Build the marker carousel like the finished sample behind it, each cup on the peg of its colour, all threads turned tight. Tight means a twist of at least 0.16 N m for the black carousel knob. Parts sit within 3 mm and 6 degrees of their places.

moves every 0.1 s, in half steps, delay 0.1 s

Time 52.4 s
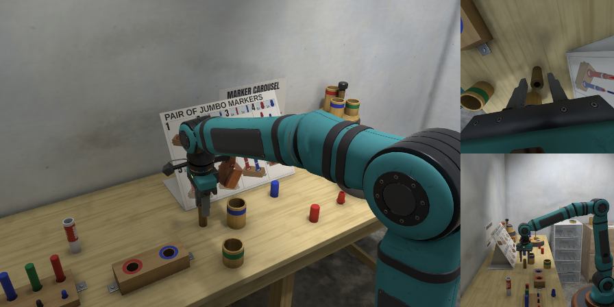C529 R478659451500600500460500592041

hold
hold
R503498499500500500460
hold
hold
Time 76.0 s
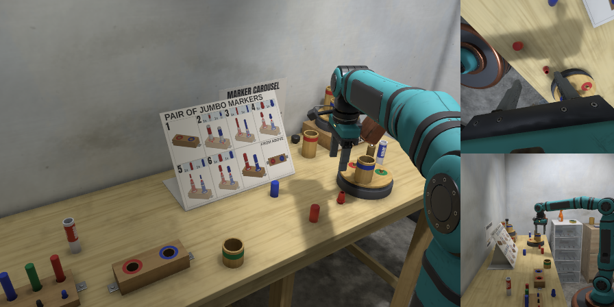C529 R570632468500600500493500600066

R377526409500518500500
R377526408500518502500
R376526410500518502500
R376526409500520502500
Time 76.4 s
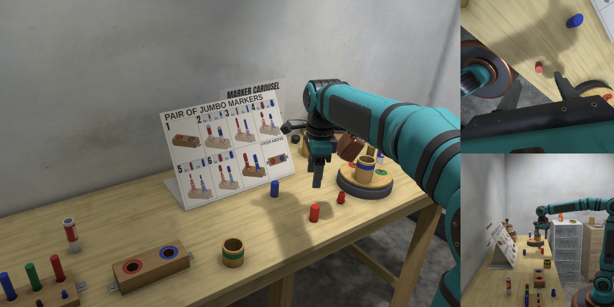C529 R551636454501600500503500600066

R376526410500520502500
R377526409500518502500
R376526410500518502500
R377526409500516502500
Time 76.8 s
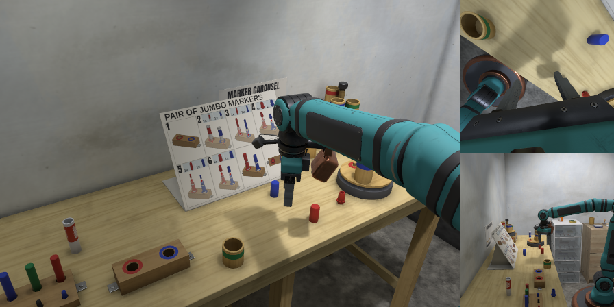C529 R532640440501600501514499599066

R377528409498516502500
R377526410498516502500
R383528415498516502500
R393530423498514502500
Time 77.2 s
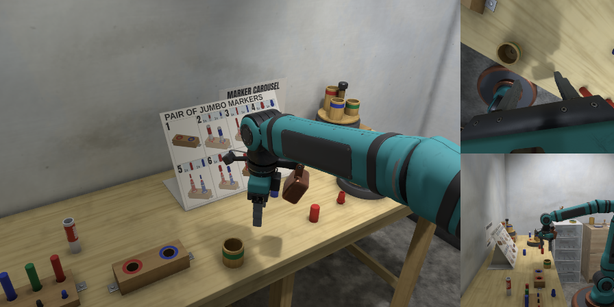C529 R513645426501600501523499597066

R417530438
R445528459498506501500
R469522478
R487514489
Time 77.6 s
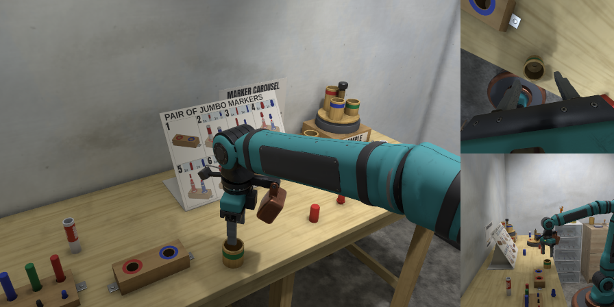C529 R500650417501600500528500596066

R494508493501500502500
hold
hold
hold
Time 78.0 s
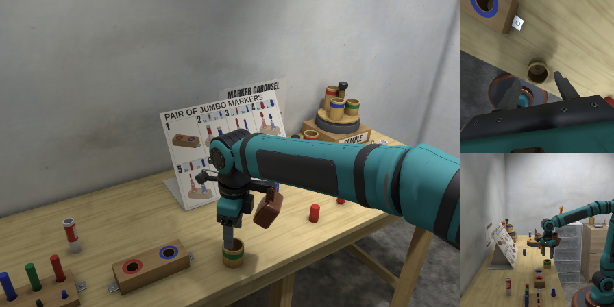C529 R499651416500600500528500596066

hold
hold
hold
R502500501
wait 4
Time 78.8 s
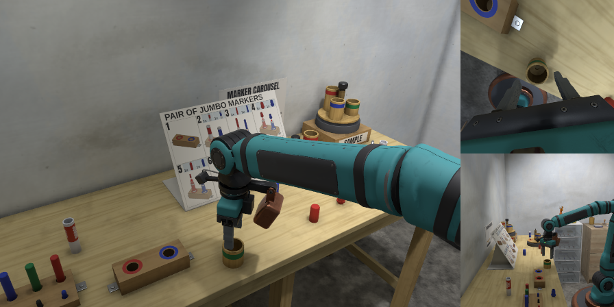C529 R499652416500600500528500596066

R501504498
R502512499
R502528499
R502542501
R500550500
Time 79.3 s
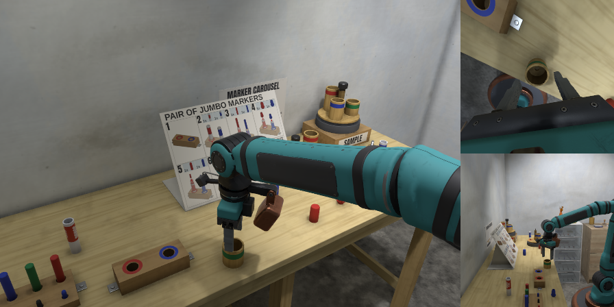C529 R499654417500600500528500596066

R502550499
R500540500
R502526499
hold
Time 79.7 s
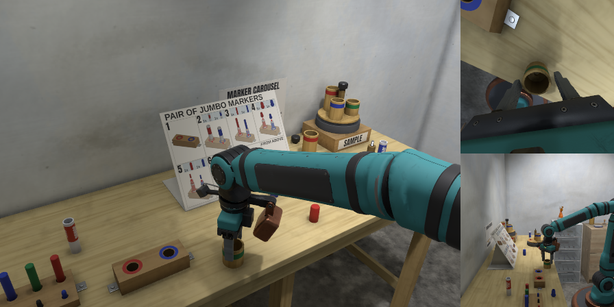C529 R499662417500600500528500596066

R501504498
R501500498
hold
hold
R502498499500500500460
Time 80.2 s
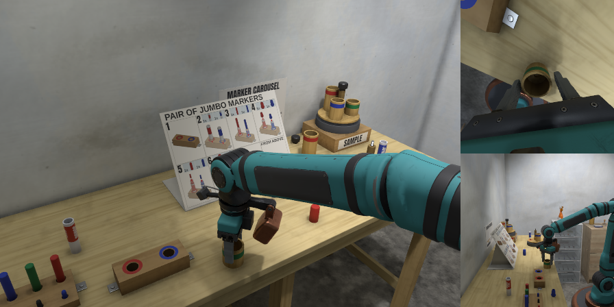C529 R499663417500600500528500596066

R502498499500500500460
R500498500500500500460
R499498498500500500490
R499490498500500500490
R501476498500500500490
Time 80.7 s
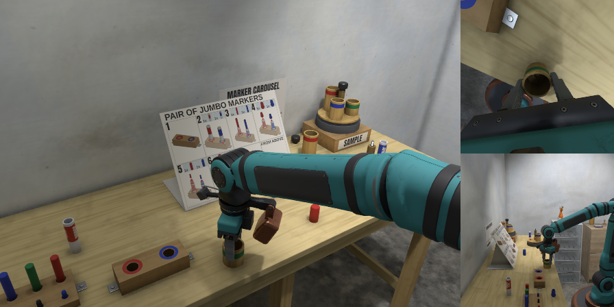C529 R499663417500600500528500596053

R509450504
R523422514
R544404529
R568398547
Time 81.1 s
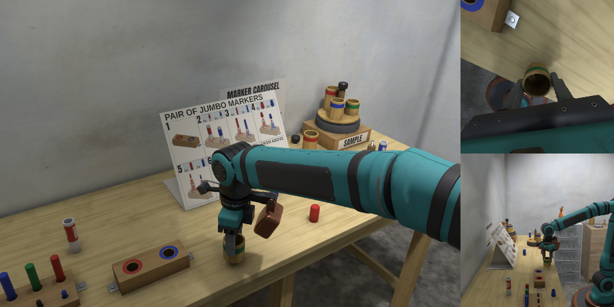C529 R500658417500600500528500596053

R591406561
R606418571
R614428575
R617432578
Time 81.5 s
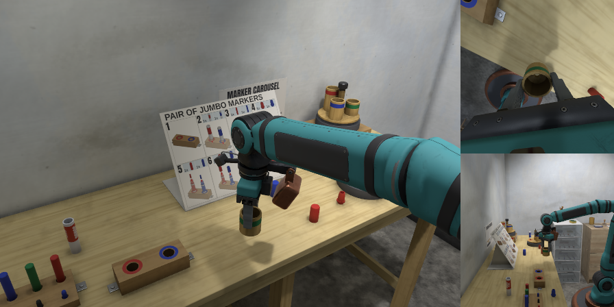C529 R512643426499600500528500596053

R617436580
R617436580
R617436580
R617436580
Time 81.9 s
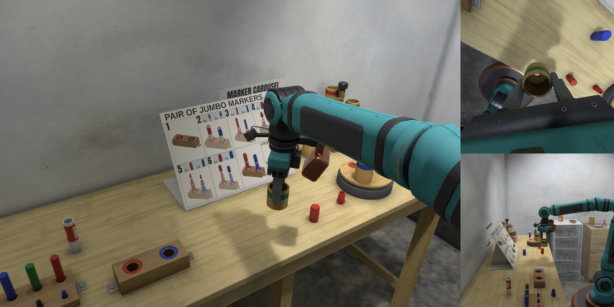C529 R529633438499600500528500596053

R617436580
R619436580
R619436580
R617436580
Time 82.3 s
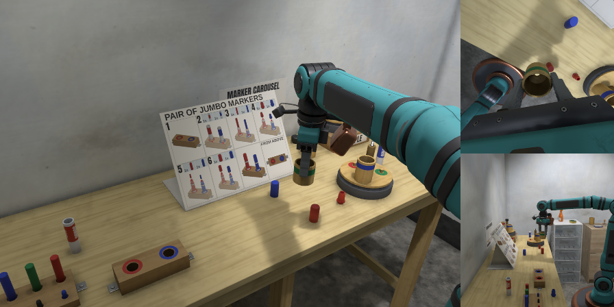C529 R547623451499600500528500596053

R617436580
R617438580
R617438578
R617436578
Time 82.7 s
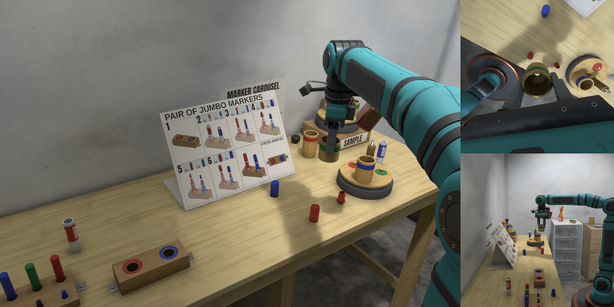C529 R565613463499600500528500596053

R617436578
R617436580
R617442580
R618446582
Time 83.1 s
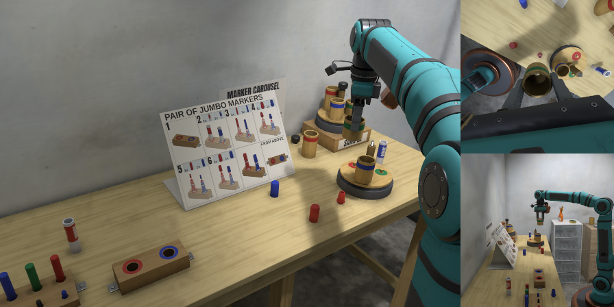C529 R584603476499600500528500596053

R620456582
R622466583
R620488582
R612514576
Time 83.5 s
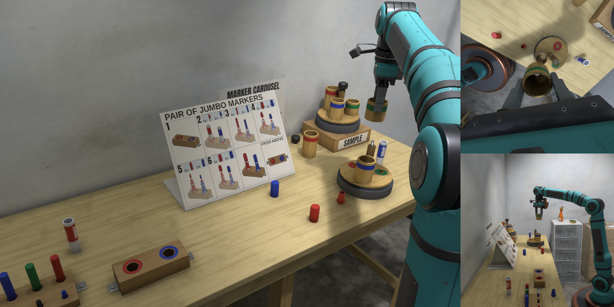C529 R602596489499600500528500596053

R594550564
R570586546
R546616528
R522636512
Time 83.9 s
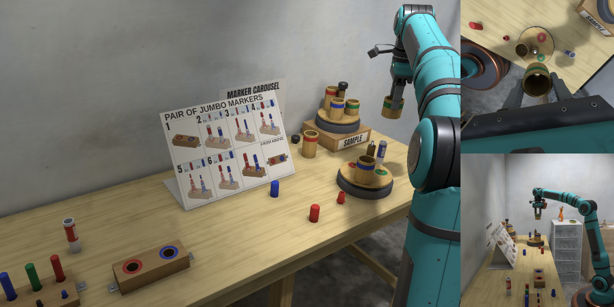C529 R618601500499600500528500596053

R509644502
R501648498
R499642498
R499632498
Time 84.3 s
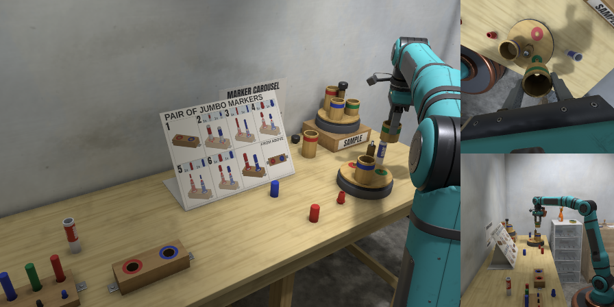C529 R621624502500600500528500596053

R499606498
R499574496
R499542496
R499520496
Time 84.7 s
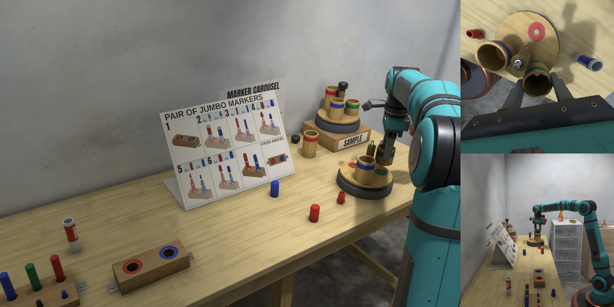C529 R621643503500600500528500596053

hold
R499502498
hold
hold
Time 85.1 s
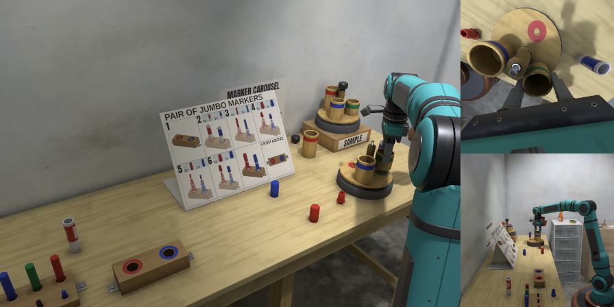C529 R621646502500600500528500596053

hold
hold
R499496496
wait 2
R499498496
R501502496
R501506496
R501508496
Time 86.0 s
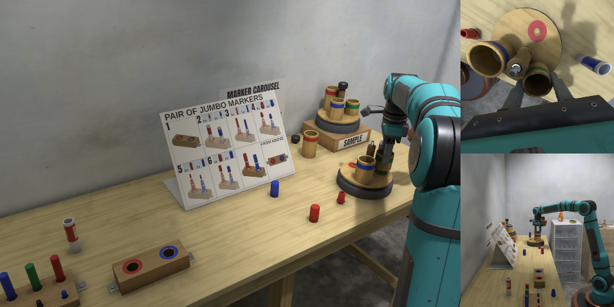C529 R621646502500600500528500596053

R499508496
R499508498
R499510498
R499510498
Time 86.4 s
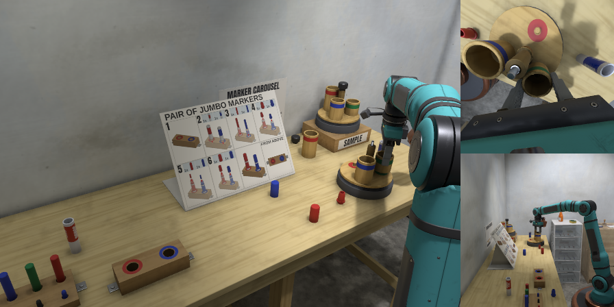C529 R621648502500600500528500596053

R499510496
R499510496
hold
R499504498
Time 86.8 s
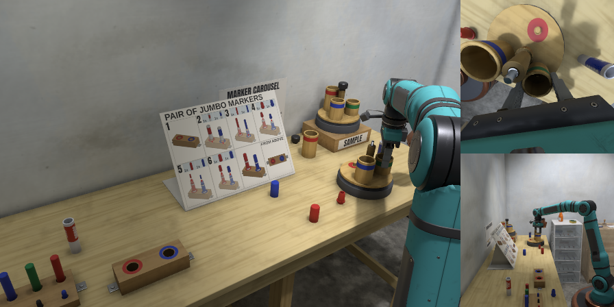C529 R621650502500600500528500596053

hold
hold
hold
R501496498500500500514
hold
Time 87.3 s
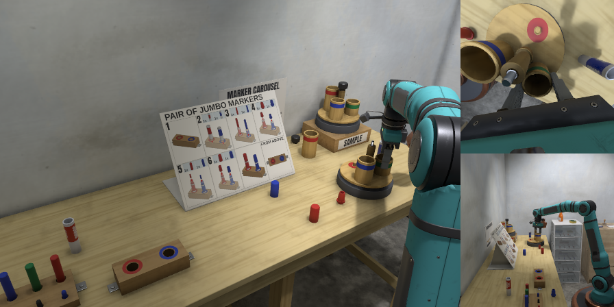C529 R621651502500600500528500596053

hold
hold
R499496498
R499484498
R499468498
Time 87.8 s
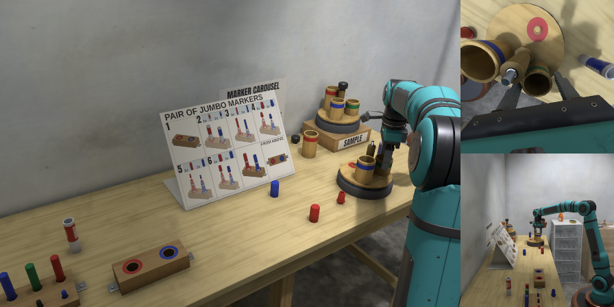C529 R621651502500600500528500596067

R499436496
R497406497
R492380502
R484368511
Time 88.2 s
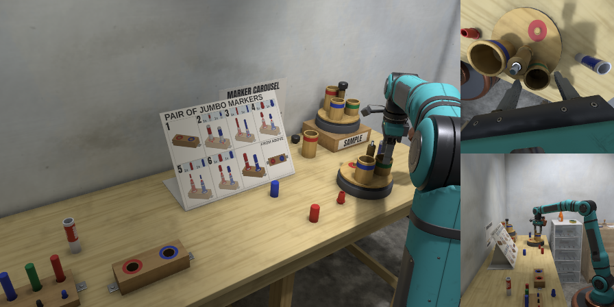C529 R621643502500600500528500596067

R471378527
R453396545
R432430566
R414462584
